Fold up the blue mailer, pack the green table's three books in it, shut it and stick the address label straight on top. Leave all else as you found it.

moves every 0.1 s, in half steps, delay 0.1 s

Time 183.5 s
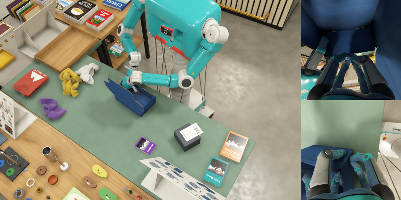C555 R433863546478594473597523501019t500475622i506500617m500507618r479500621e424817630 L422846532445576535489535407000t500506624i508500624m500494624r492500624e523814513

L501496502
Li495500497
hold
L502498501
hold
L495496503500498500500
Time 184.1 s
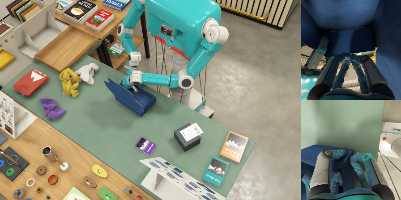C555 R433863546478594473597523501019t500475622i506500617m500507618r479500620e424817630 L422846532445576535489535407000t500506623i508500623m500494624r492500624e523814513

L482496505500496500500m500506497e484494514
L478500504500494500500
L484510504
L494518500
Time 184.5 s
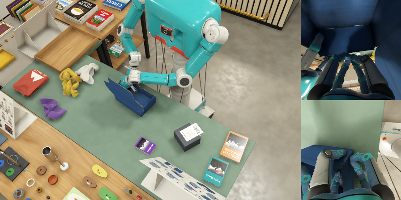C555 R433863546478594473597523501019t500475622i506500617m500507618r480500620e424818630 L418846532445576534492535407000t500506623i508500623m500494624r492500624e520813515

L500522500
L502524499
Rt500515493i489500493m500488492r516500492 L505530497t500488493i484500490m500518488r518500488
Rt500518491i486500490m500485489r518500490 L507536496t500480486i473500479m500529476r530500476
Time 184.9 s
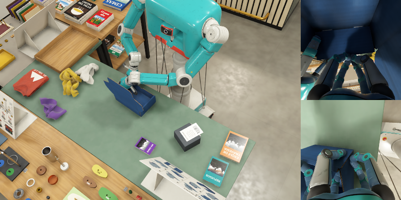C555 R433863546478594473597523501019t500475622i506500617m500507617r482500619e424817630 L418848533443575534491535407000t500505622i507500622m500494624r492500624e520813515

Rt500520490i484500488m500483487r519500489 L509542496t500477483i469500474m500534470r534500470
Rt500521489i483500487m500482486 L511542499t500477484i469500475
L511540499
L508538500r533500471
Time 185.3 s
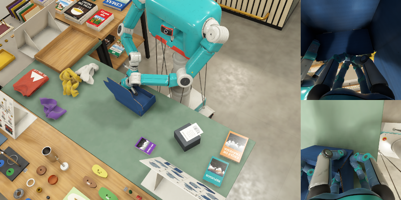C555 R433863546478594473597523500017t500476621i505500617m500506617r486500618e424817630 L418849532442574534491535407000t500503621i506500621m500495623r494500623e521813515

Li468500475
Lr534500471
R503496497500498500500 Lt500478484m500534471
hold
hold
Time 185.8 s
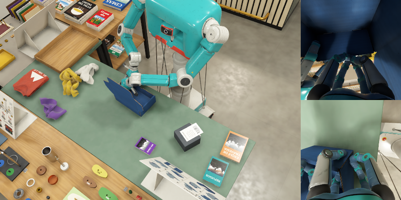C555 R433863546478594474597523500017t500476621i505500616m500506617r486500618e424817630 L418849532442574534491535407000t500503621i506500621m500495623r493500623e521814515

Rt500514493i490500493m500488492r509500495
Rt500511496i494500497m500493496r504500498 Lr535500470
Rt500508497i498500499m500497498r501500500 Lm500534470
Rt500506498i500500501m500499500r498500501
Rt500504498i502500501m500501500r497500501
Rt500503499i503500502m500502502r495500502
Rt500502499i504500501m500503501
R501498498t500502499i504500501m500503501r496500501
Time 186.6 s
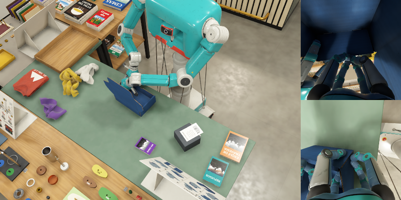C555 R433863546478594474597523500021t500475622i508500619m500509619r481500620e424817630 L418849532442574534491535407000t500503622i506500621m500495623r494500624e521814515

R494498500501496498500
R487498501501494498500t500506499i498500500m500497500r502500500
R484498500500492500500t500508498i493500498m500493498r506500498
R487498501t500507498i492500497m500492497r508500497
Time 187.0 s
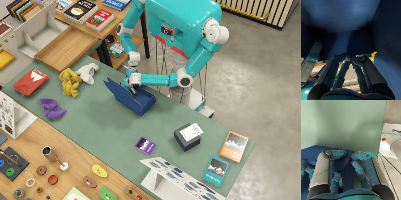C555 R432863547479594473597522504020t500478621i511500619m500511620r480500620e423817631 L418849532442574534491535407000t500503622i506500621m500495623r494500624e521814515

R488498499t500503499i496500499m500496498r502500499
Rt500499500i499500500m500499500r499500501
Rt500498501i502500501m500502501r496500502
Rt500502500i497500499m500497499r501500500
Rt500506497i491500495m500491495r508500496
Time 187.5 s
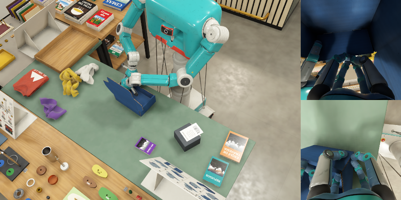C555 R431863547480594473597522505017t500479621i510500620m500509620r481500621e422816631 L418849532442574534491535407000t500503622i506500621m500495623r494500624e521814515

R492500498t500507496i490500494m500489493r510500495
Rt500510494i484500489m500482488r516500491
Rt500515491i476500481m500475480r525500484
Ri476500482m500475481 L506530502
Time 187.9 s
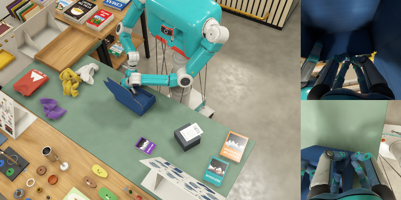C555 R431862547480594473597522506013t500483619i509500619m500509620r481500620e422816631 L418849532442574534491535407000t500503622i506500621m500495623r494500624e521814515

Rt500513493i477500482 L506522502
Rm500477482 L505514504t500477483
L503508505i468500474
Ri479500484m500480484r521500487 L501502504t500479486i472500479m500530476r531500476
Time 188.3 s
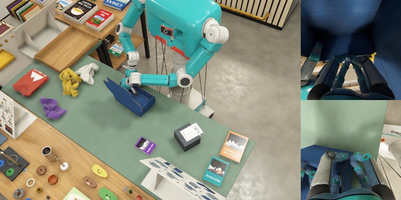C555 R431863547480594473597522506007t500486618i507500618m500506618r485500619e422816632 L418849532443575533492535407000t500504623i506500622m500495623r494500624e521814515

L501496504t500483489i477500485m500525482r525500482
L500494506t500487493i482500490m500519488r520500488
L501494504t500486492i481500489m500520487r521500487
Lt500485491i479500487m500522485r522500485
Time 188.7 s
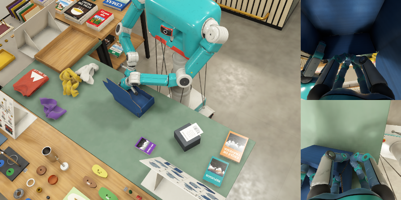C555 R430863547480594473597522505006t500487618i506500618m500506618r486500619e422816631 L418849532444576533492535407000t500504624i506500623m500494624r493500624e520813515

Lt500484490i478500486m500523484r524500484
Lt500483489i477500484m500524483r525500482
Lt500483488i476500483m500525482r526500481
Lt500485490i479500486m500522485r523500484
Lt500492495i489500494m500512493r513500492
Lt500496497i494500497m500507496r507500496
Li495500497m500507496r507500496
Lt500496497
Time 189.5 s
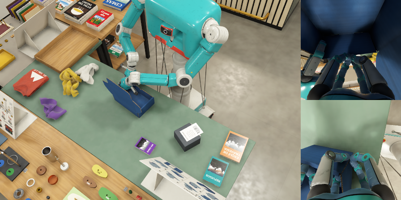C555 R430863547480594473597523505006t500487618i506500618m500506618r486500619e422816631 L418848532444576534492535407000t500505624i507500623m500494624r492500625e520813515

R504496501
R504494501 Lm500507496
Lr507500496
Li495500498
hold
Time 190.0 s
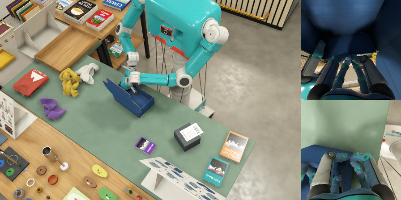C555 R430862547480594473597523505006t500487618i506500618m500506618r486500619e422816631 L418848532444576534492535407000t500506623i507500623m500494624r492500624e520813515

hold
L499500504t500496498
L496500505i496500498
Rr520501487 L496508505
Rr520501487 L499520502
Rr520501487 L502526499t500497497
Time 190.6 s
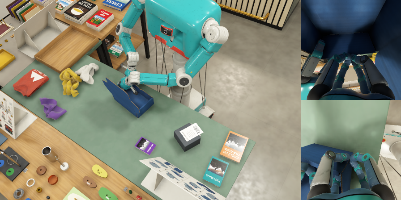C555 R430862547479594473597523505006t500487618i506500618m500506618r486500619e422816631 L418849533444576534492535407000t500506623i507500622m500494624r492500624e520813515

R504496501r520501487 L505528495t500491494i489500494m500515491r516500491
Rr520501487 L505530495t500487491i484500490m500521486r521500486
Rr520501487 L507536496t500490496i490500496m500515492r514500492
Rr520501487 L507538496497498495500t500493497i492500497m500512494r511500494
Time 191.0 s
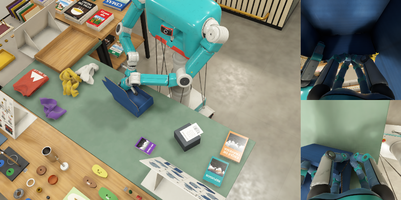C555 R430863547479594473597523504006t500487618i506500618m500506618r486500619e422816631 L418850533443574535491536407000t500506622i506500621m500493624r493500624e520813515

Rr520501487
Rr520501487 Lt500492496i490500496m500513493r512500493
Rr520501487 L505538495t500490495i489500495m500515492r514500492
Rm499480485r520501487 Lt500489495i488500495m500516491r516500491
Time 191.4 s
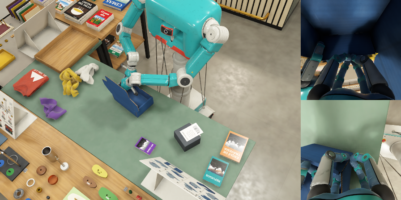C555 R430863547479594473597523504006t500487618i506500618m500506618r486500619e422816631 L418850533442574534491536407000t500505623i506500621m500493624r493500624e521814515

Rr520501487 Lt500488494i486500494m500518490r517500490
Rt500509495i481500485r519501488 Lt500487493i485500492m500519489r519500489
Rt500504498i487500490m500486491r513501492 Lt500487492i483500491m500521488r520500488
Rt500501499i491500493m500490494r509501495 Lt500486492i482500490m500522487r521500487
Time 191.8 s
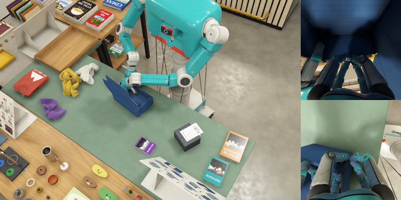C555 R430863547479594473597523504006t500487618i506500618m500506618r486500619e422816631 L418850533442574534491536407000t500505624i505500622m500493624r493500624e521814515

Rt500499500i494500496m500493496r505501497 Lt500485491i481500489m500523485r522500485
Rt500498500i496500497m500496498r503501498 Lt500484490i480500488m500524484r523500484
Rt500498501i497500498m500497499r502501499 Lt500483489i479500487m500525483r524500483
Rt500501501i495500499m500495499r504501499 Lt500482488i478500485m500527481r525500482
Ri496500499m500496499r503501499 Lt500481488i477500484m500528480r526500481
Rr503501499 Lt500481487i476500483m500529479r527500480
Rt500502499i495500498m500495498r504501498 Lt500480487i475500483m500530478r528500479
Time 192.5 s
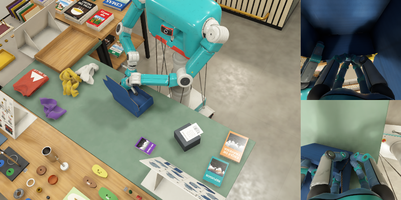C555 R430862547479594473597523505009t500484620i507500620m500507620r484500620e422816631 L418850533442574535491536407000t500505624i505500622m500493625r494500624e521814515

Rt500502499r504501498 Lt500479485i474500481m500531476r529500477
Lt500478485i473500480m500532475r530500476
Rt500502500m500495498r504501499 L508540494t500478484i472500479m500533474r530500475
L510544493t500477483i471500477m500533472r531500473
Lt500476482i470500476m500534471r532500472
Rt500502499i494500498m500494498r505501498 Li470500475m500535470r533500471
Rt500503499 Lt500475481i469500474m500536469r534500470
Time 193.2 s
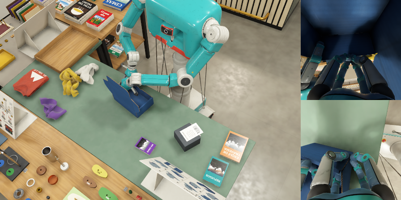C555 R431862547479594473597523505008t500485621i507500621m500506621r484500621e422816631 L418850533441573535491536407000t500505624i505500622m500493624r494500624e521814515

Lt500474480i469500473m500536468
Rm500494497 L508544492
Rt500503499i493500497r506500498
Rm500493497
L508544494
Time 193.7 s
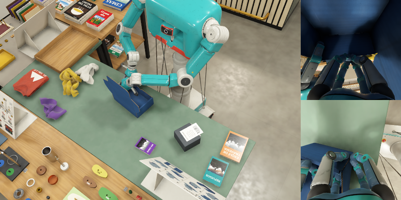C555 R431862547479594473597523505008t500485621i507500622m500507622r484500621e422816631 L418850532441573535491536407000t500505624i504500622m500493624r495500624e521814515

Rm500494497
Rt500501500i497500499m500497499r502500499
Rt500499500i501500500m500501500r499500500
Rt500498500i502500500m500502500r498500500
Rt500497500i503500499m500503499r497500500
Rt500496500i504500499m500504499r496500500
Rt500489501i516500501m500516501r489500501
Rt500484501i521500501m500521501r481500500
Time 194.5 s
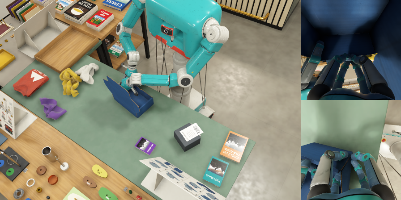C555 R431862547479594473597523505016t500481621i510500621m500510621r480500622e422816631 L418850532441573535491536407000t500505624i504500622m500493624r495500624e521814515

Rt500488502m500519502r482500501
Rt500495501i512500501r492500501
Rt500499501m500506501r501500501
Rm500503500
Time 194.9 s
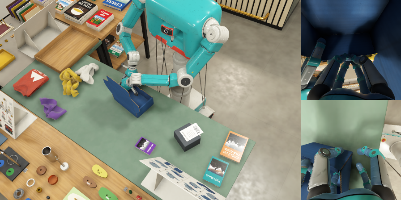C555 R431862547479594473597523505048t500468623i530500623m500529623r464500623e422816632 L418850532441573535491536407000t500505624i504500622m500493624r495500624e521814515

hold
Ri501500500
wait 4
R495500496
R493502496
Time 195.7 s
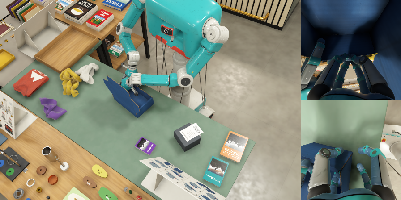C555 R431862547479594473597523505050t500468623i532500623m500531623r468500623e422816631 L418850532441573535491536407000t500505624i504500622m500493624r495500624e521814515

hold
hold
R498466499491504504500t500502500i499500500m500499500r502500500
R499436502479508507500t500505498i493500498m500494498r507500498e502502521
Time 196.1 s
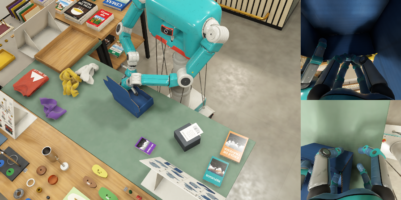C555 R430862547479594473597523505050t500468623i532500623m500531623r468500623e422816631 L418850532441573535491536407000t500505624i504500622m500493624r495500624e521814515

R499440502478506504500t500504500i496500500m500497500r504500500
R498460499481500503500t500505498i493500498m500494498r506500498
R495472496481496503500t500511497i485500495m500485495r515500495
R494480498481494503500t500504501i496500501m500497501r504500501
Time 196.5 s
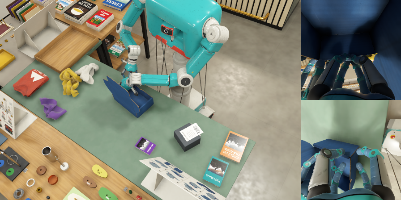C555 R431850547474588460596527498042t500473623i527500623m500528622r473500623e422816636 L418850532441573535491536407000t500505624i504500622m500493624r495500624e521814515

R494484498483494501500i499500502m500499502
R495488496487494503500t500500502i501500503m500502503r499500503
R494492492489496501500t500504500i497500501m500498501r503500501
R494494492492496500500t500505500i495500500m500496500r505500500
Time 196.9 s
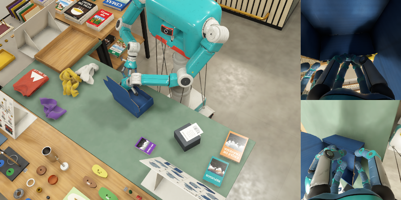C555 R430846546474581448596529498033t500477623i522500623m500523623r478500623e421815642 L418850532441573535491536407000t500505624i504500622m500493624r495500624e521814515

R491496493494496500500t500505500i495500500m500495500r505500500
R492500492494496498500t500504500i495500500m500495500r506500500
R493502490494498498500t500505500i495500500m500495500r505500500
R491502489496498499500t500505500i494500500m500495500r506500500
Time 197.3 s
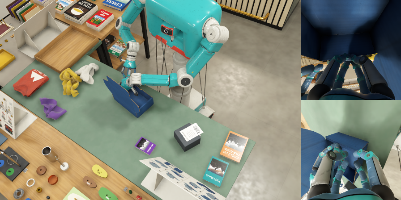C555 R429846545476578442596529500022t500483623i517500623m500518623r483500623e420815644 L418850532441573535491536407000t500505624i504500622m500493624r495500624e521814515

R490502491496498499500t500505500i494500500m500495500r506500500
R490502491496498499500t500505500i494500500m500495500r506500500
R493502490t500505500i494500500m500495500r506500500
R493502490498498499500t500505500i494500499m500495500r506500499
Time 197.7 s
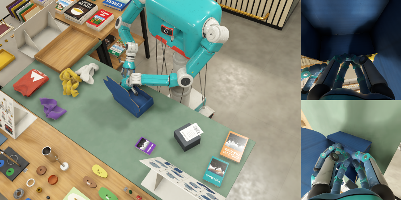C555 R428846543477576439596529500011t500489623i511500624m500513623r489500624e420814644 L418850532441573535491536407000t500505624i504500622m500493624r495500624e521814515

Rt500505500i494500499m500495500r506500499
R494500498t500505500i495500499m500495500r505500499
Rt500505499m500494499
Rt500505497i493500496m500494497r507500496
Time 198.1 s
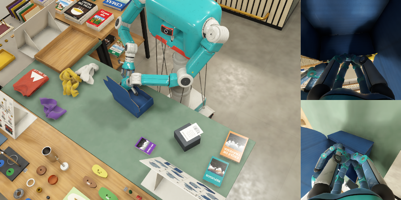C555 R427846542478576439596528501004t500492624i507500624m500509624r493500624e419814644 L418850532441573535491536407000t500505624i504500622m500493624r495500624e521814515

Rt500507497i491500496m500492496r509500496
Rt500507497
R499502498t500507497r509500496
R499506496
R499512496
R501514498t500506496
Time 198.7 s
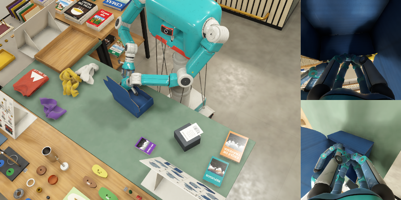C555 R427847542478576439596529501002t500493625i506500625m500508624r494500625e420814644 L418850532441573535491536407000t500505624i504500622m500493624r495500624e521814515

R500512500
R498512499
R498514499501500498500i493500496r508500496
R498518501
